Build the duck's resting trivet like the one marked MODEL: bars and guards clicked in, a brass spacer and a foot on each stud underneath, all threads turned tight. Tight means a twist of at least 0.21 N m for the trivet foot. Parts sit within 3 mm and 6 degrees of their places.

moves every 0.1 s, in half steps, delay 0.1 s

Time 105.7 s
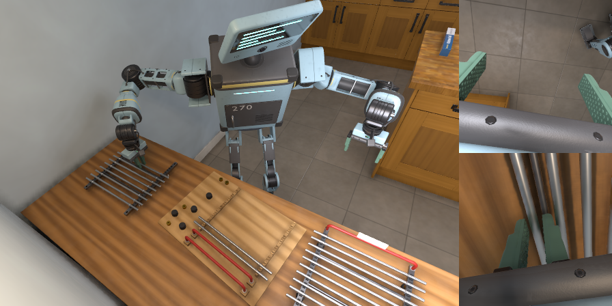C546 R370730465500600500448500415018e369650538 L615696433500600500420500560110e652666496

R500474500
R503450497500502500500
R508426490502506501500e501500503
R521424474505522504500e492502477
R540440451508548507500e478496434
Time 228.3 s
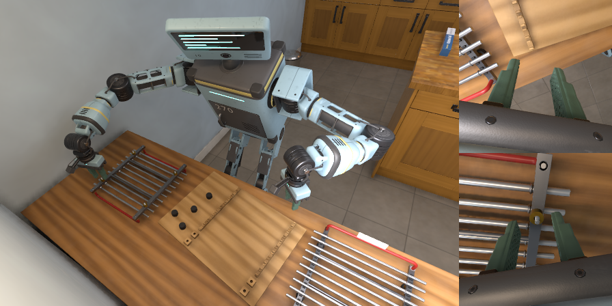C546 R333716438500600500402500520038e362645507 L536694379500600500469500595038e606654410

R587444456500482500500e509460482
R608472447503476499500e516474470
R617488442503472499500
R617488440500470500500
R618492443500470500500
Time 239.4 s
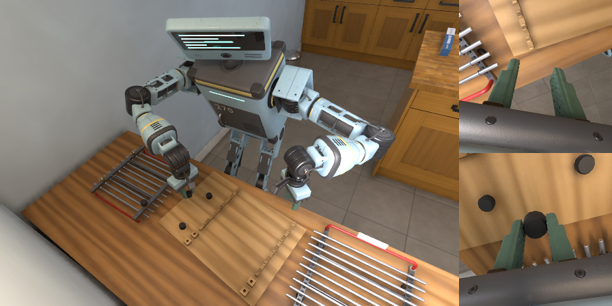C546 R437706407500600499432499427026e391633469 L537694379500600500469500595038e606654410

R442494602e420476581
R441502604e428484582
R443504603e432490587
R448506596e442496585
R459502572501498498500
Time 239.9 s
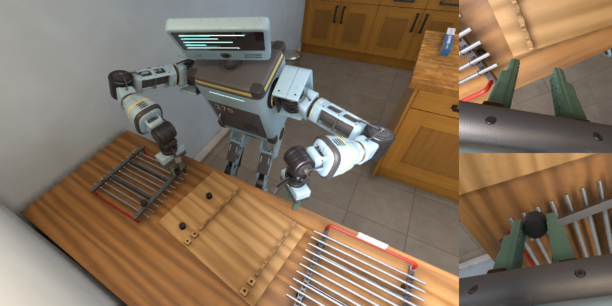C546 R423704432500600500432500426026e374630487 L536694379500600500469500595038e606654410

R473504548
R487502523502500501500
hold
hold
hold
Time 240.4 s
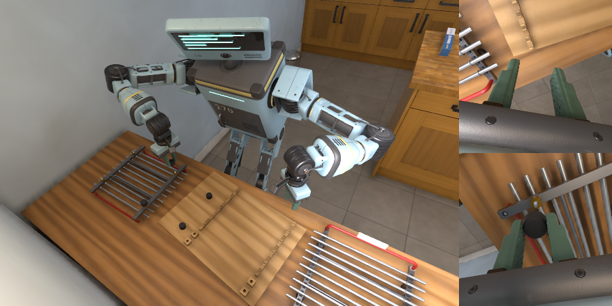C546 R417705443500600500433500426026e368630498 L537694379500600500469500595038e606654410

R497522501
R497542501
R499550502
R500546500
R500534500
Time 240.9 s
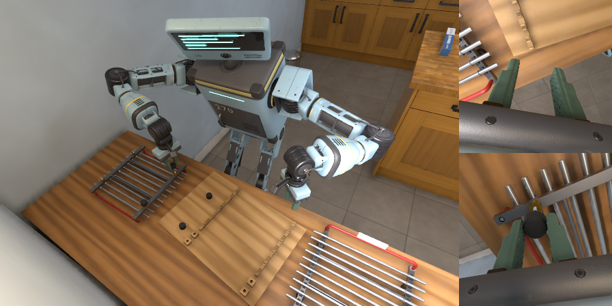C546 R417713444500600501433501426026e368635497 L536694379500600500469500595038e606654410

R500520500
R502518501
R502520501
R500516500
hold
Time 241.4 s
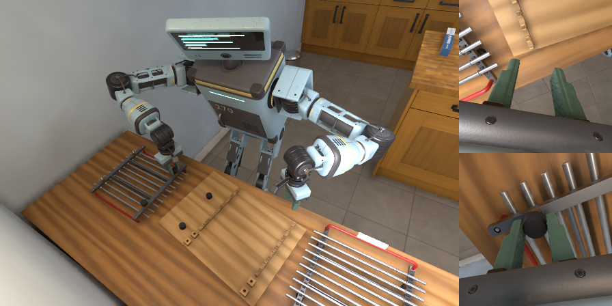C546 R417719444500600500433500426026e368638496 L536694379500600500469500595038e606654410

hold
R500500500
hold
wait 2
R500500500500500500512
hold
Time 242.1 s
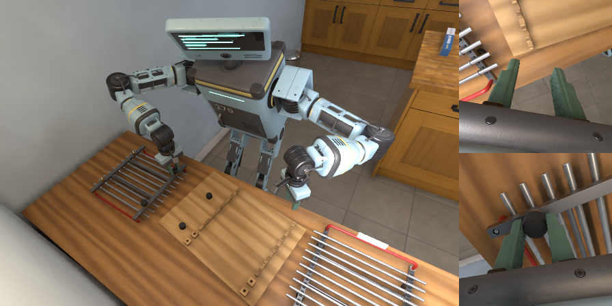C546 R417719444500600500433500426034e368638496 L536694379500600500469500595038e606654410

hold
hold
R500492500
R500474500
R508452497
R525432484500498500500
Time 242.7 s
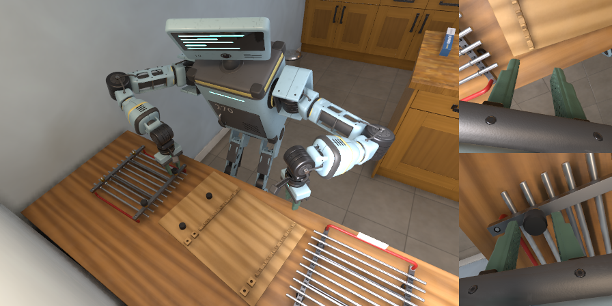C546 R417717444500600500433500426038e368637496 L536694379500600500469500595038e606654410

R550434466500494500500
R578462448500492500500e551474428
R595490438500490500500
R601498432500490500500
R600500434500490500500
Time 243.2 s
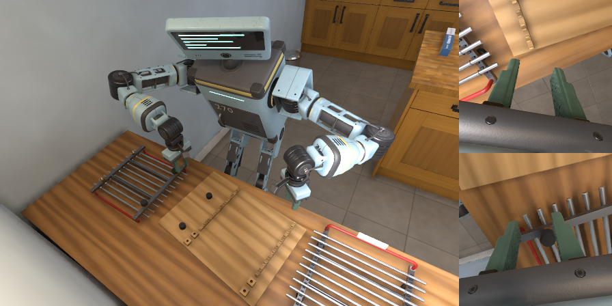C546 R436705431500600500438500421038e382631478 L537694379500600500469500595038e606654410

R597500437500492500500
R585500445498494499500e579504438
R563502460498494499500
R538500474
R517500489
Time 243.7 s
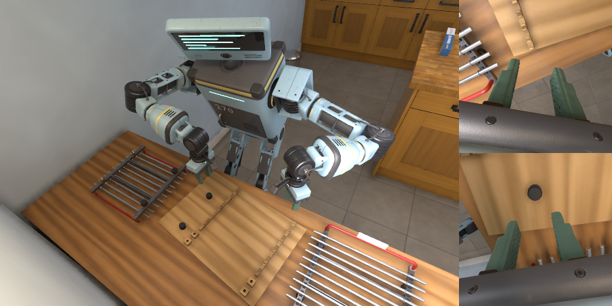C546 R456705417499600500443500418038e399632464 L537694379500600500469500595038e606654409

hold
hold
hold
R495520502500494500500
R492544505500488500500
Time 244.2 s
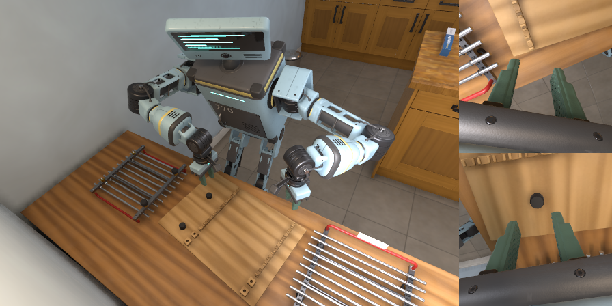C546 R459705416500600500444500417038e401633463 L536694379500600500469500595038e606654410

R488574508500480500500
R486596509500476500500
R489596506500484500500
R495582502
R499560502
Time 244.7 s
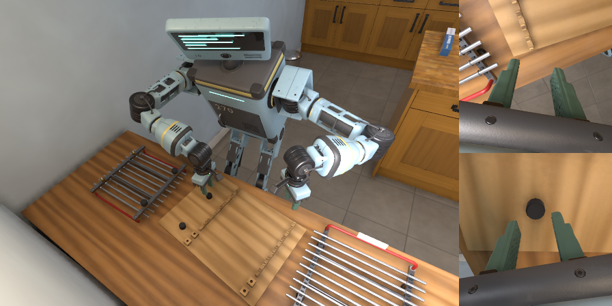C546 R456725418500600500457500410038e399644462 L536694379500600500469500595038e606654410

R499542502
R500522500
hold
hold
hold
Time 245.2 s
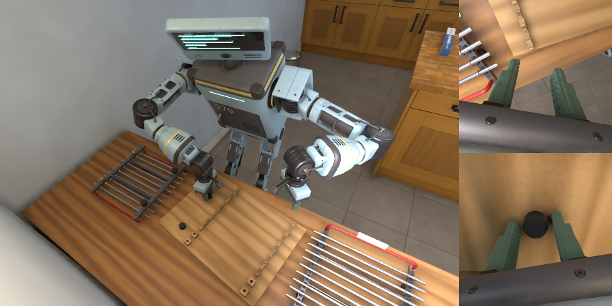C546 R456735418500600500457500410038e400650462 L536694379500600500469500595038e606654410

R500498500500500500462
hold
R501500498
hold
R502488501
R500468500e497474501
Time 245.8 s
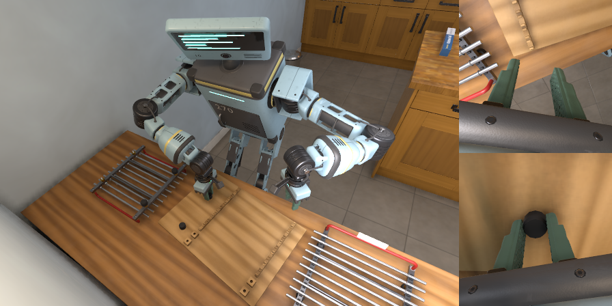C546 R456734418500600500457500410026e400650462 L536694379500600500469500595038e606654410

R498438499
R500408500
R491392507501502498500
R471394519501506498500
R444418534500514500500
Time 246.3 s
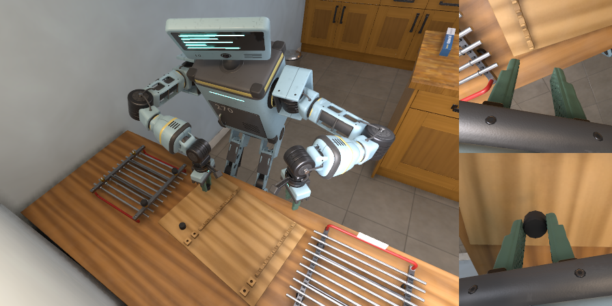C546 R455715418500600500457500410026e397639464 L537694379500600500469500595038e606654410

R419452550502526501500e431462563
R404480561502534501500e420474579
R398494566502536501500e422488586
R398498566502536501500e429494590
R398500566502538501500e435496597
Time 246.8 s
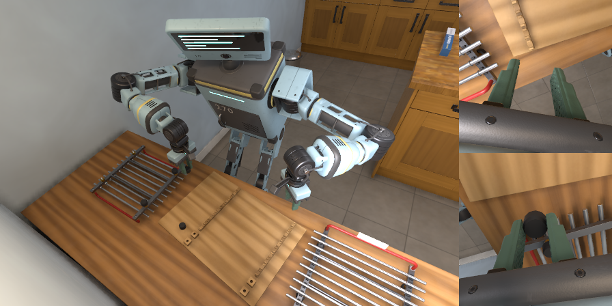C546 R430703434500600500433500425026e374629488 L536694379500600500469500595038e606654410

R398500564500538500500e441500604
R398502564500536500500e448506607
R398502566502534501500e456510609
R398502566502532501500e465516609
R398502564500532500500e475518610
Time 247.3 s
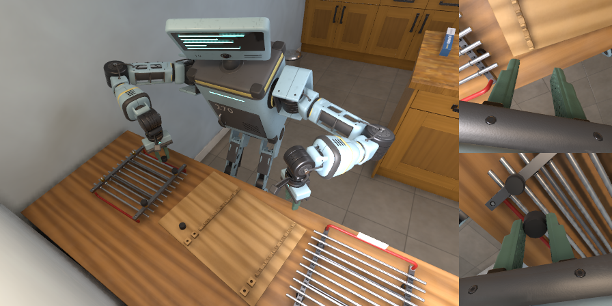C546 R402703452501600500412501452026e361631518 L536694379500600500469500595038e606654410

R398504564500530500500e483520607
R398504566502528501500e490522603
R398504566501528503500e497526597
R401502563501526503500e502526589
R404502561500524500500e507524578
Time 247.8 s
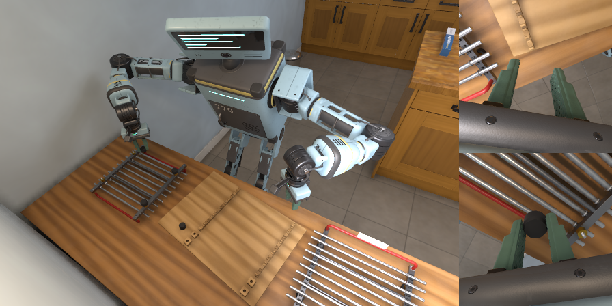C546 R377704468501600500403500476026e358637541 L536694379500600500469500595038e606654410

R418504552500522500500e510518562
R441502537502518501500
R464502521502510501500
R486500508
R497500501499500502500
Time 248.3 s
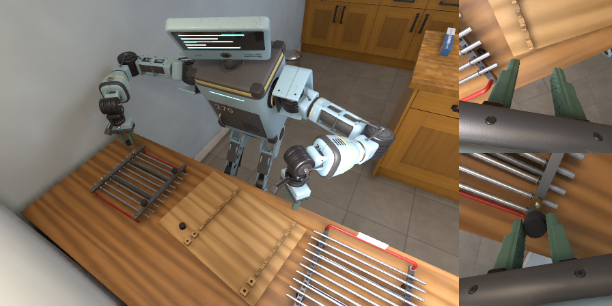C546 R358705480501600500400501494026e360641556 L536694379500600500469500595038e606654410

hold
hold
R502520501
R504542501
R502550501
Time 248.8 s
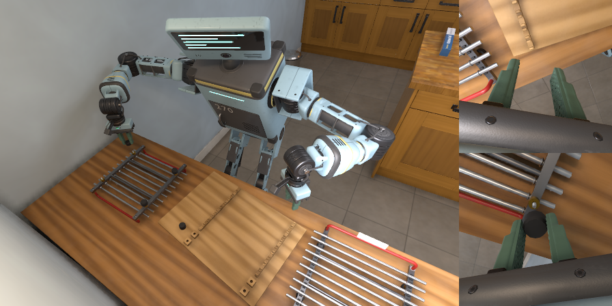C546 R358708480500600500400500494026e360642556 L536694379500600500469500595038e606654410

R500546500
R500534500
R500520500
R500516500
R500520500
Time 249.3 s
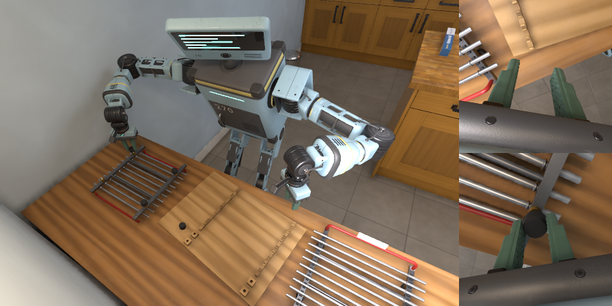C546 R358717481500600500400500494026e360644555 L536694379500600500469500595038e606654410

R500514500
hold
hold
R500500500
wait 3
R500500500500500500512
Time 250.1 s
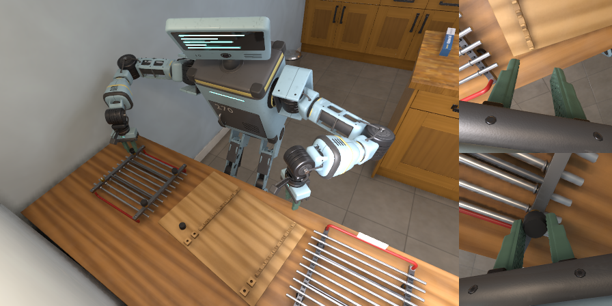C546 R358719480500600500400500494026e360644554 L536694379500600500469500595038e606654410

hold
hold
hold
R500492500
R500474500
